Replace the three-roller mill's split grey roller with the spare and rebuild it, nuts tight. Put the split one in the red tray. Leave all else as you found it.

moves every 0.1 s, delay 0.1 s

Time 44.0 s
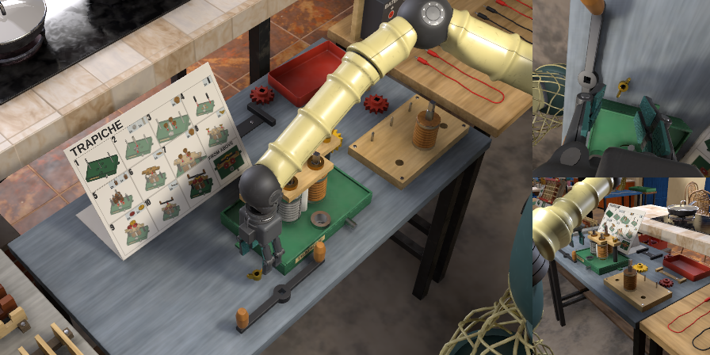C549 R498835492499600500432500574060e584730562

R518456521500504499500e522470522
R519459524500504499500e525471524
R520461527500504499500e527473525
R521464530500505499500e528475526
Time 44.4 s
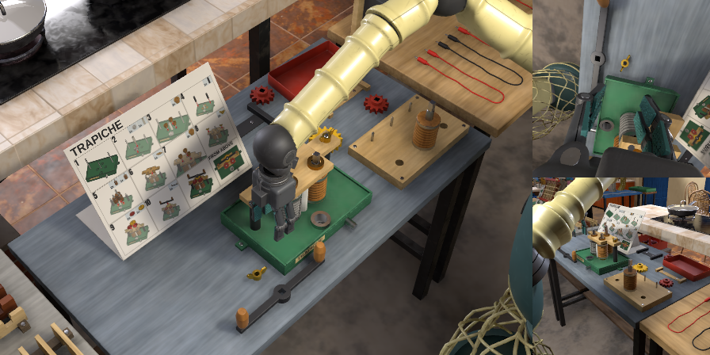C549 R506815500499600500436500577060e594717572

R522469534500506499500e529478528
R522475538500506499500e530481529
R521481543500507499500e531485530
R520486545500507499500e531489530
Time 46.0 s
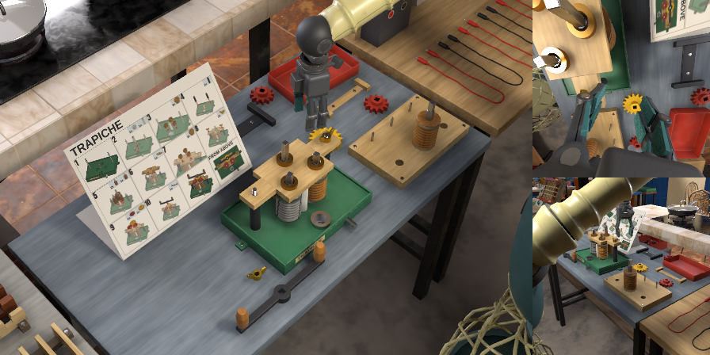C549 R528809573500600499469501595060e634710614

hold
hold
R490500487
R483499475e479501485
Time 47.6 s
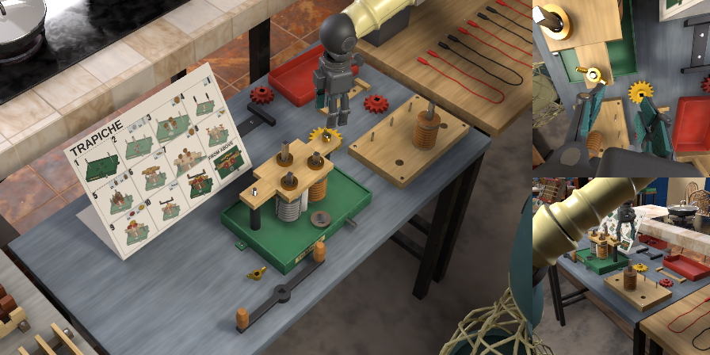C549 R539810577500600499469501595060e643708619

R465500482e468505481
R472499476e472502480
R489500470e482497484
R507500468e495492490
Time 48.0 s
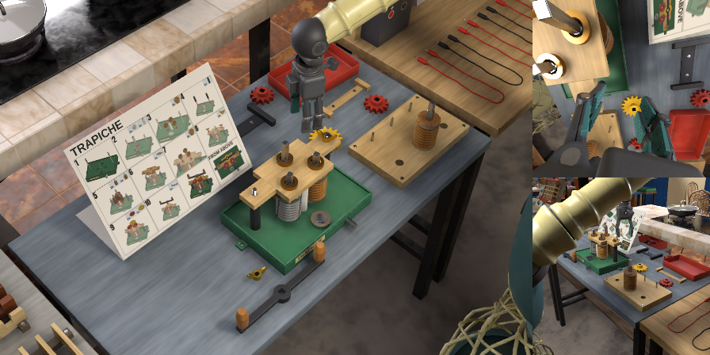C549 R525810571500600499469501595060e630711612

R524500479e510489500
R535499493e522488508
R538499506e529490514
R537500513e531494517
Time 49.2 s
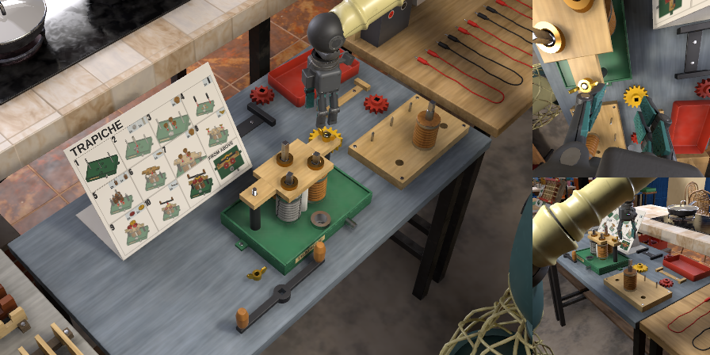C549 R533810576500600499469501595060e638710617

R483499472e479499482
R501500467e490493486
R519500475e506489497
R532499488e519488506
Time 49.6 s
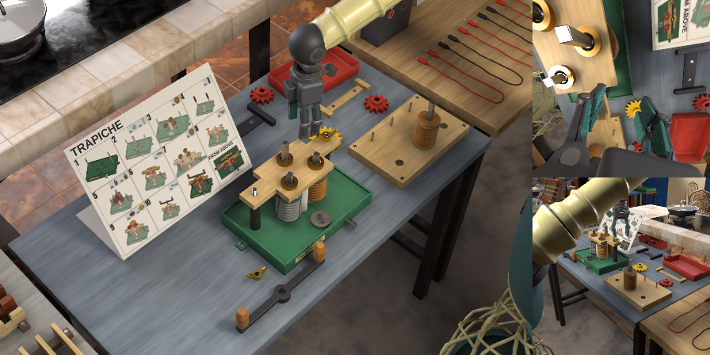C549 R525810565500600500469500595059e629709610

R537499501e527489513
R537499511e530493516
R531499521e531497519
R522500527e527502518
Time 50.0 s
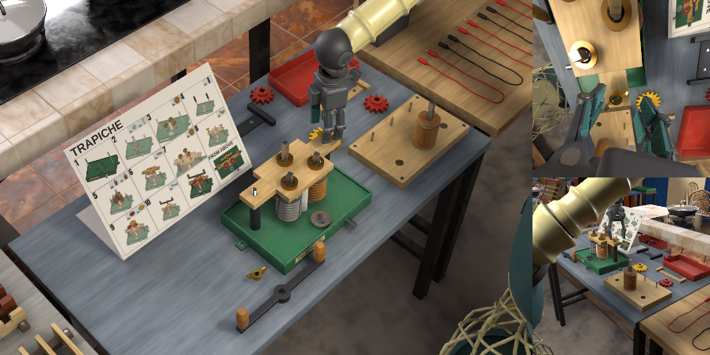C549 R540809564499600500469500595060e639705614

R503500530e513506512
R484500527e497509505
R469500514e481509496
R463500500e471509488
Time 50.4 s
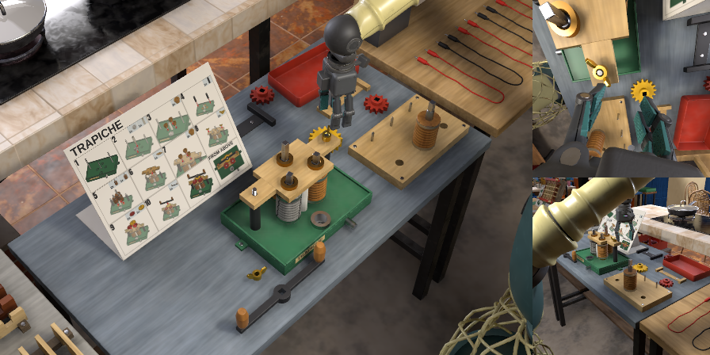C549 R542809576499600499469501595061e645707619

R462500489e468507483
R466500481e469505481
R478499473e476500482
R493499468e485496485
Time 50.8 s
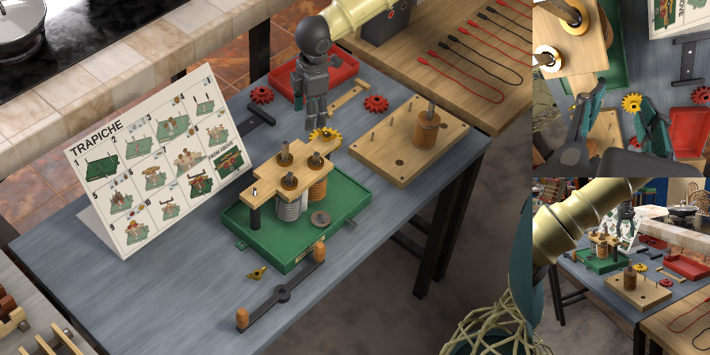C549 R527809573500600499469501595060e632710613

R513500473e500491494
R528500483e515488503
R536499496e524489510
R538499508e529492515
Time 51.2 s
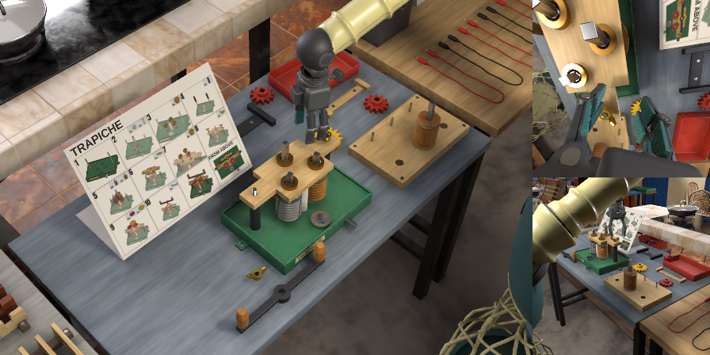C549 R530809562500600500469500595059e631707610

R535499519e532495518
R527499525e529499518
R508500529e517505514
R490500530e503509508
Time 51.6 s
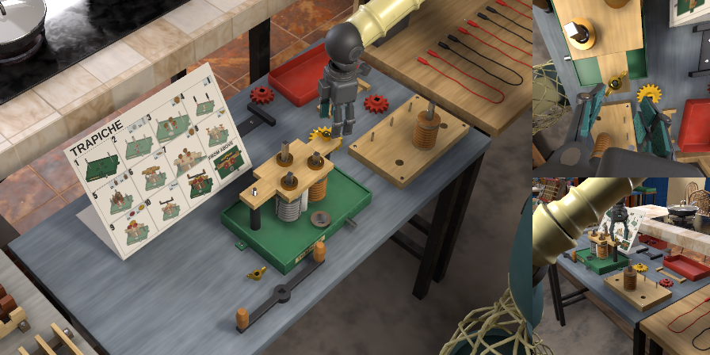C549 R545809568499600500469500595060e645704617

R474500519e486510499
R464500504e474509491
R461500492e468507484
R463500484e468505481
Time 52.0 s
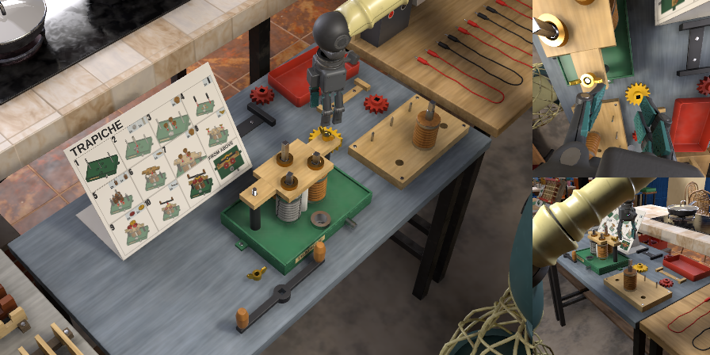C549 R536809577500600499469501595060e640708618

R474499476e473502481
R487499469e481498484
R506500471e495493491
R522500478e509489499
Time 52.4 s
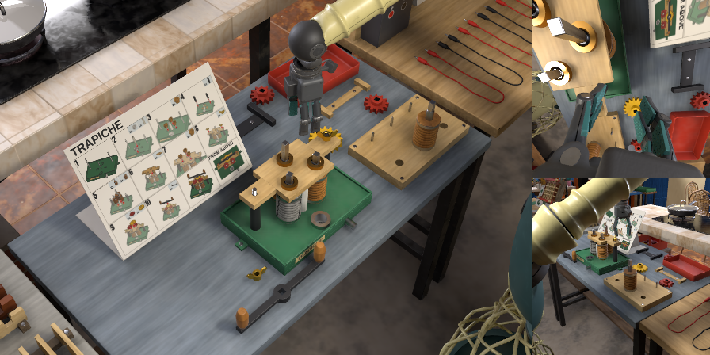C549 R524809567500600500469500595059e629710610

R526499489500496500500e515492506
R521498500500492500500
R518500506500490500500
R517501507500490500500
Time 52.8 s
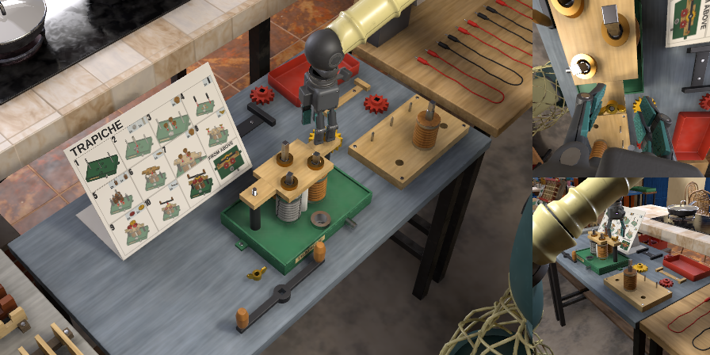C549 R533809562500600500464500593060e634706611

R515499510500490500500
R512499513500490499500
R511500515500491499500e514508514
R509501513500491500500
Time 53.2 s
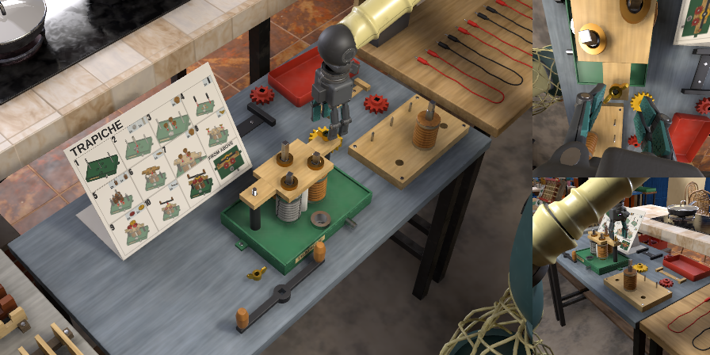C549 R540809566500600500449500586060e640707616

R501501500500490500500
R493502486500491500500
R492503486500494500500
hold
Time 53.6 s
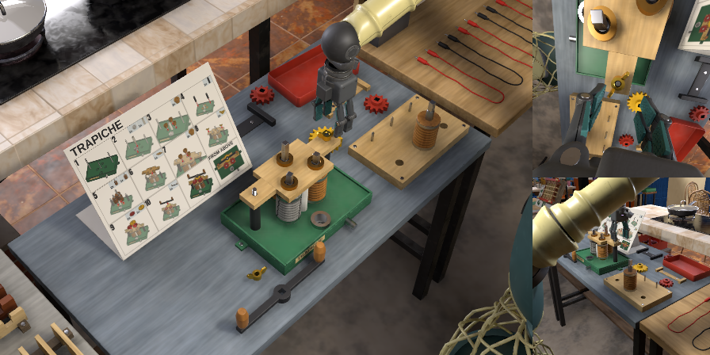C549 R541809567499600500438500578060e641709618

R501500501500500500500
hold
R498500497
R494501489500496500500
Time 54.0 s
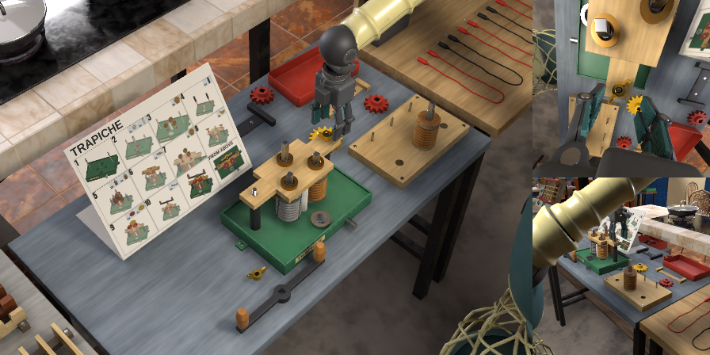C549 R540810566500600500436500577060e640709618

R491503483500493500500
R493503487500495500500e489505496
R497501495500498500500
hold
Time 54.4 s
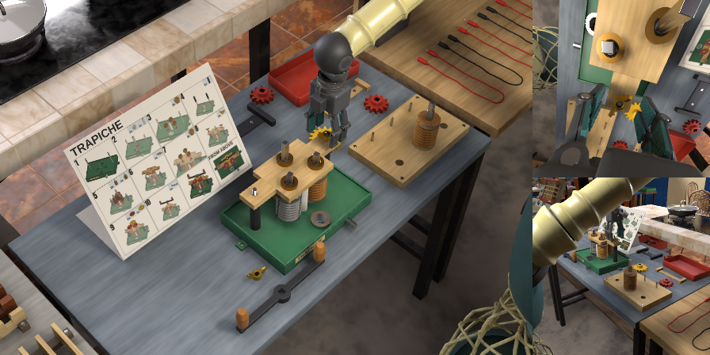C549 R537811560500600500431500573060e636710616

R501499501500500500460
R500500500500500500460
R500501499500500500460
R500501500500500500463
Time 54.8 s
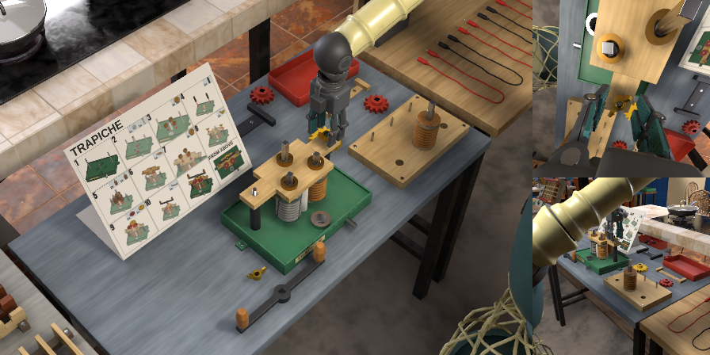C549 R537811561500600500431500572036e636711616

hold
R499500500
hold
hold
R499499500
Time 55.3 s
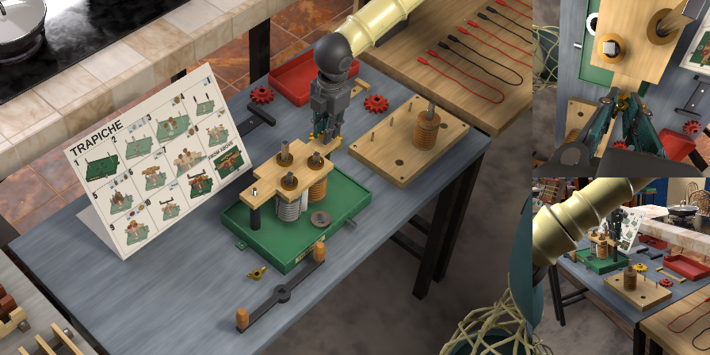C549 R538811560500600500431500572018e636711616

R499498500
R499496500
R499495500
R500495499
R500495499
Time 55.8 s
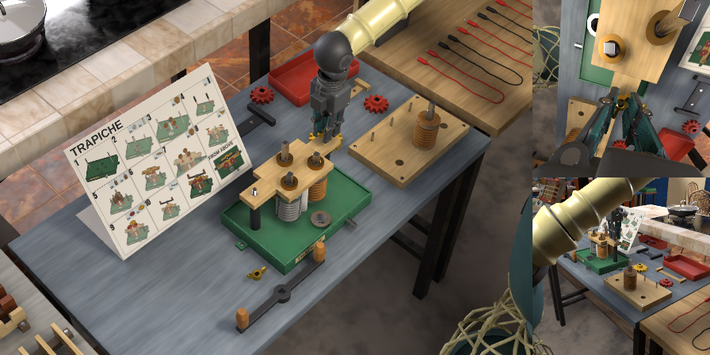C549 R538810560500600500431500572018e636710616

hold
R500498500
hold
hold
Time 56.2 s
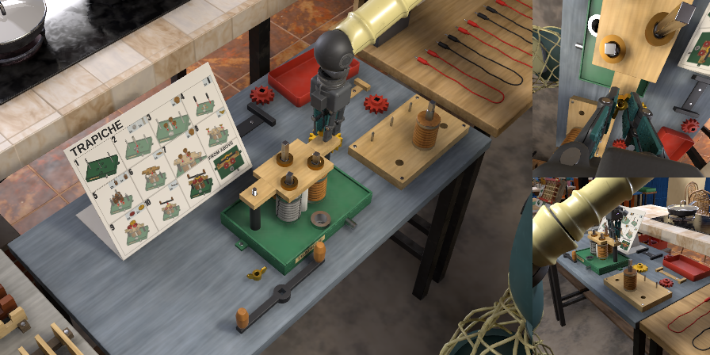C549 R538809560500600500431500572018e636709616

hold
R500489500
R502480503
R508486516e515498509
R513501530e520507518
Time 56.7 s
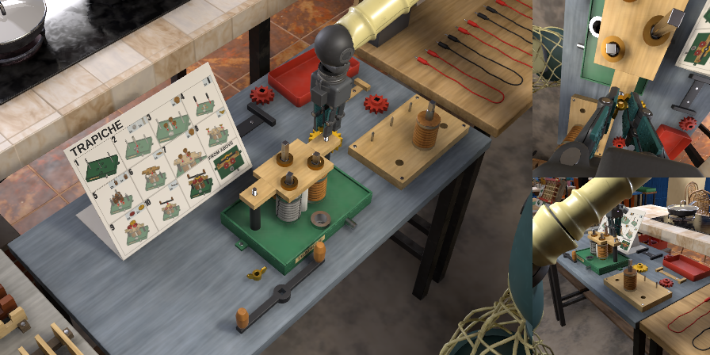C549 R538805561500600500431500572018e638707615

R516516538e522512522
R517526540e521515522
R516530539e520517521
R516530539e520517519
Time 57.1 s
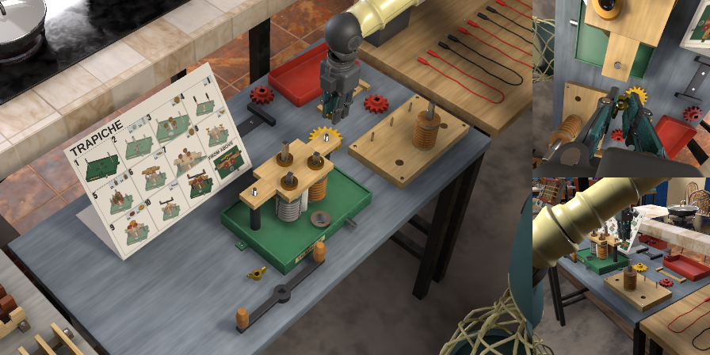C549 R545810576500600499431500572018e648712624

R517530539e521517519
R518529539e521518518
R517529539e521517517
R516530539e519518516
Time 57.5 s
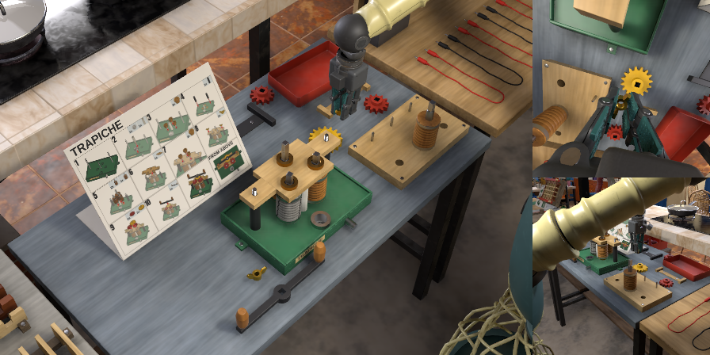C549 R552823594500600499431500572018e657720633

R515533536e516519514
R513536531e512520512
R509539519e502519508
R503537507e494517505
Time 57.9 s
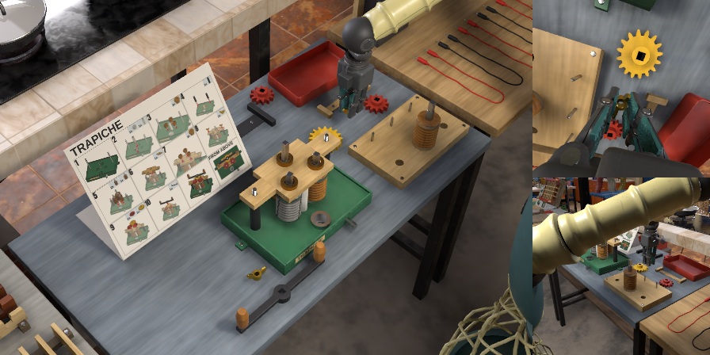C549 R559838609500600499431501572018e664729639

R500529500e491513502
R499517499501500500526e494508501
R500506499e498503500
R500500499500500501500e501500500
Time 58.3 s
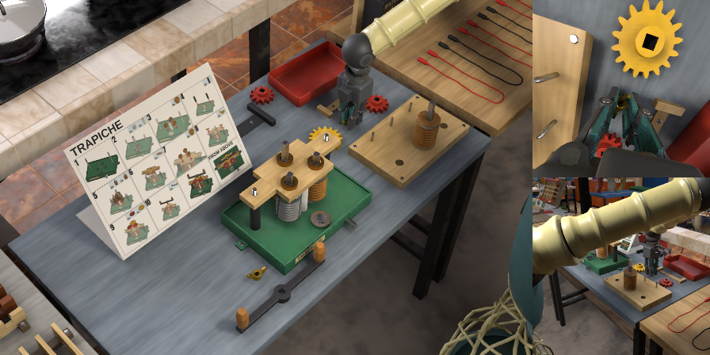C549 R560851611500600500431500572018e661735641

hold
hold
R500500500
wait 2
R500485500
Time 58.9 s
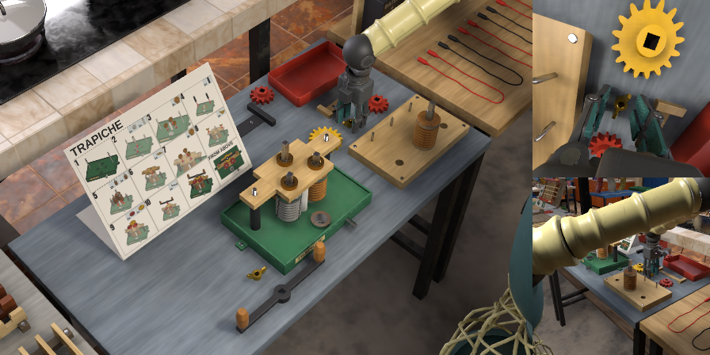C549 R560851611500600500431500572044e662735641

R500469500500500500516
R500457498e512481497
R499453495e511481496
R493457484e500480492
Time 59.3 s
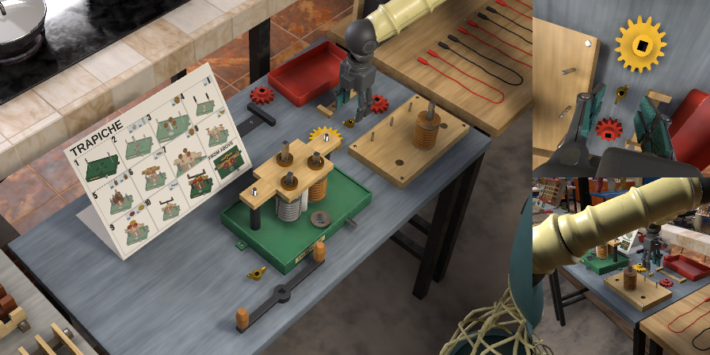C549 R560837611499600500431499572060e665729640

R487465471e488481488
R483472461e479483485
R483477457e477484484
R483478457e475485482
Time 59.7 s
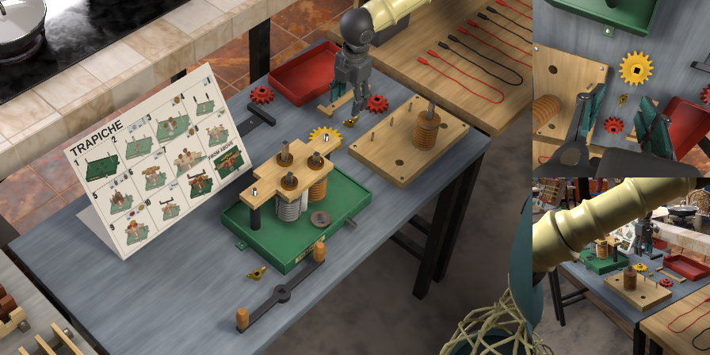C549 R554822598499600500431500572060e662721635

R482478457e475485481
R482478457e474486480
R482479457e475486480
R482478457e475487479
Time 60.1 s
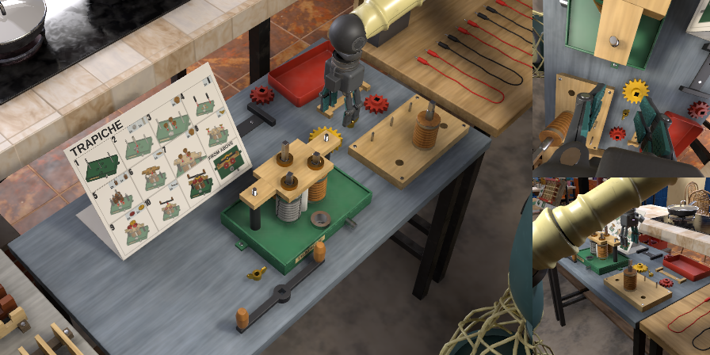C549 R546813579500600500431500572060e651714627

R482478457e476487478
R482478457e476487476
R482478457e476488475
R483479457e476489475
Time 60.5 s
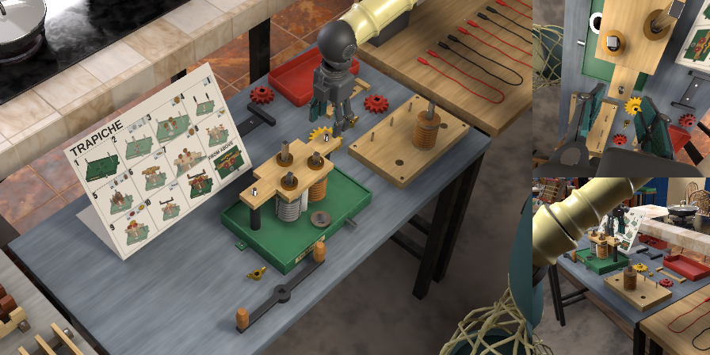C549 R538803560500600500431500572060e639708616

R483482459e477491475
R485499464e476498479
R488518472
R494532485
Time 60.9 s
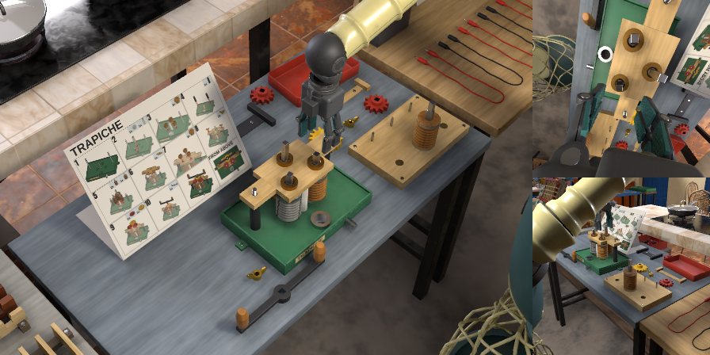C549 R531799543500600500431500572060e629704606

R499535496e487515500
R501526500499500500500
R500515501
R500506500
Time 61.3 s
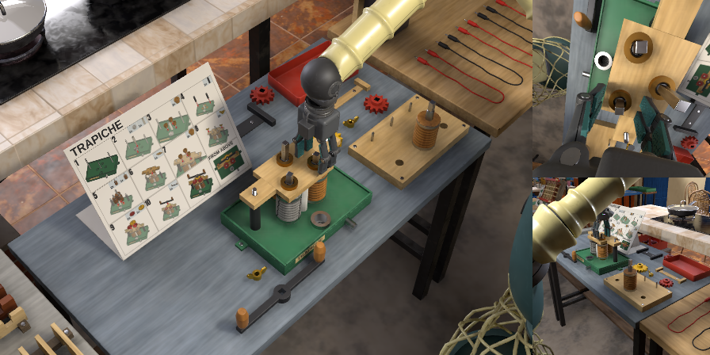C549 R530812541500600499431500572060e622709604

hold
hold
R500500501500500500460
R500500500500500500460
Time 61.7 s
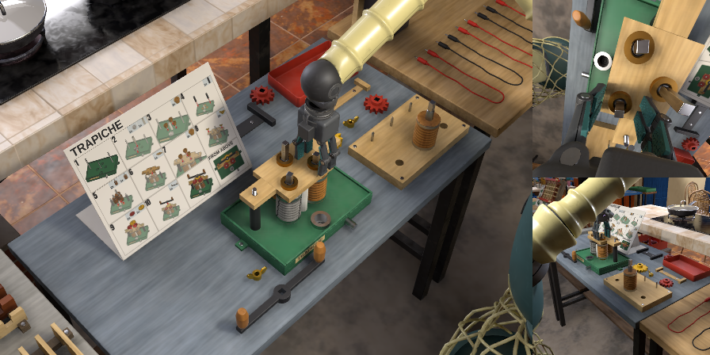C549 R530813541500600499431500572060e622710604

R500500500500500500460
R500500500500500500460
hold
hold
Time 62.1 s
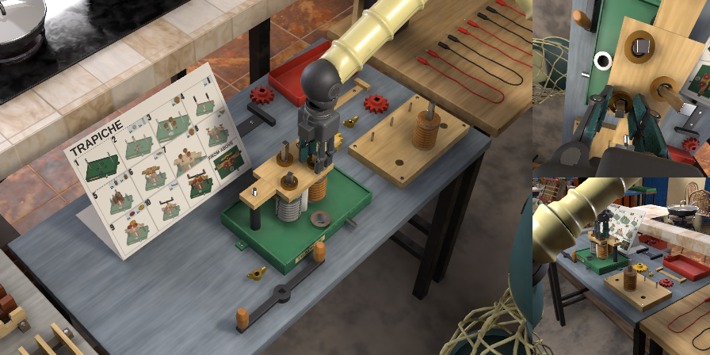C549 R530813541500600499431501572037e622710604

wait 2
R500490499
R500479499
R500465499e510487498
R500456500e513485499
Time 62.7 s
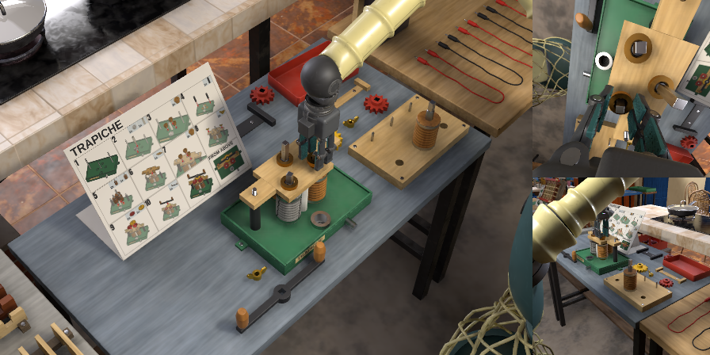C549 R530809541500600499431501572037e623708604

R501451500e514482497
R504454501e515483498
R514478506e517490506
R525506511e519498515
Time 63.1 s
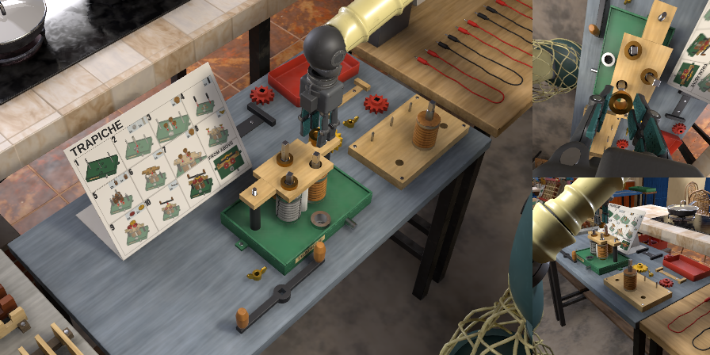C549 R531789541500600499431500572037e630700603

R529527514500500500500e518504519
R529536514e514509518
R528539512e512511518
R528540512e511511517
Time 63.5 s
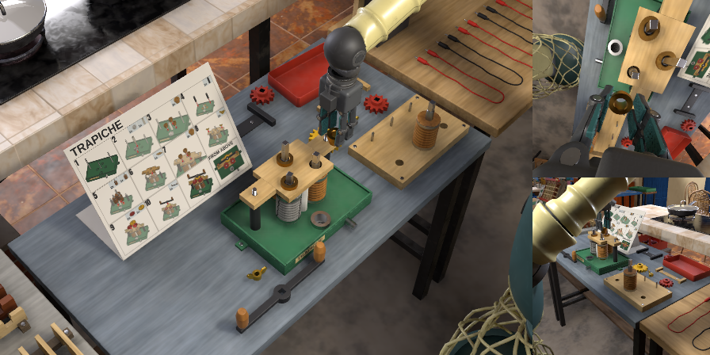C549 R542798546500600499431500572037e637702610

R528540512e510511515
R527540513e510513515
R526540512e508514514
R525541511e505514513
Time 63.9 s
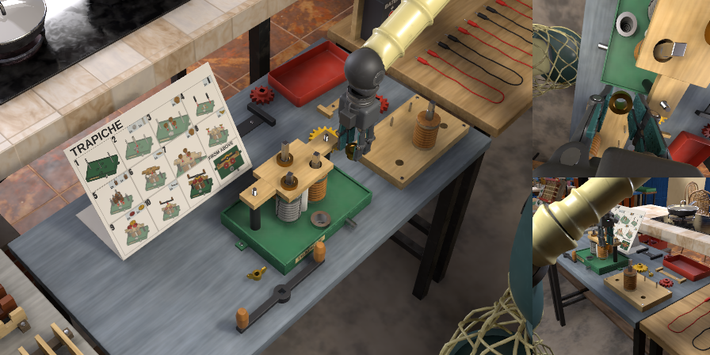C549 R555816552500600500431500572037e642707617

R523542510e502515512
R521542509e500516510
R514540506e494517506
R507536503e489516503
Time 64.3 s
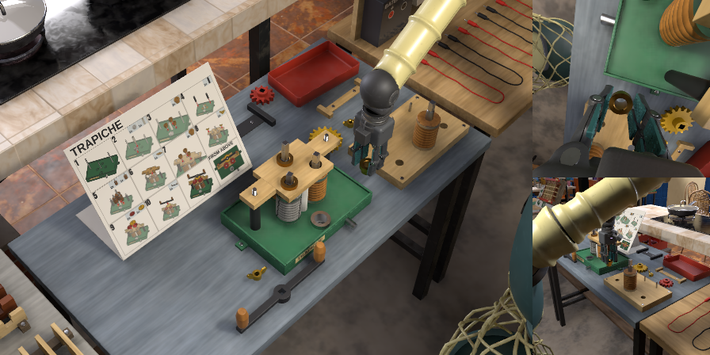C549 R564832556500600499431500572037e643714623

R502526501e490512501
R501516500500500500523e493508500
R500506499e497503500
Re499500500
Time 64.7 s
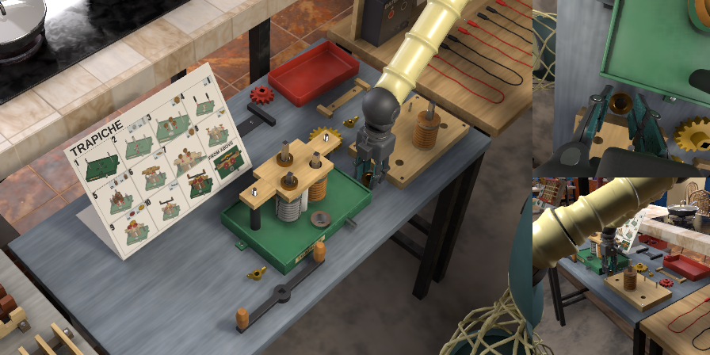C549 R567847557500600499431501572037e639719624

R500499500
hold
hold
hold
R500485499
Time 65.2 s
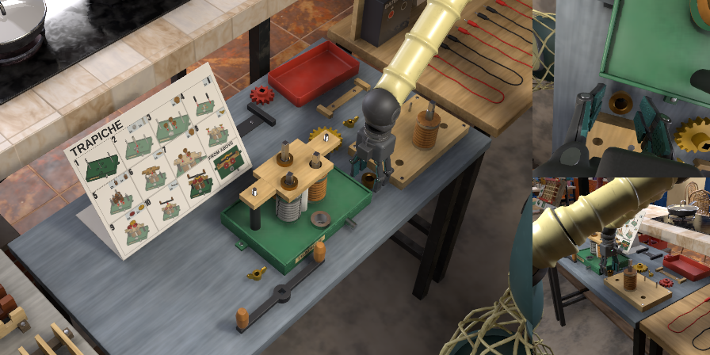C549 R567847557500600499431500572060e639719624

R499470497e512485498
R495461489e508482494
R490459480e500481488
R483460474e493481483
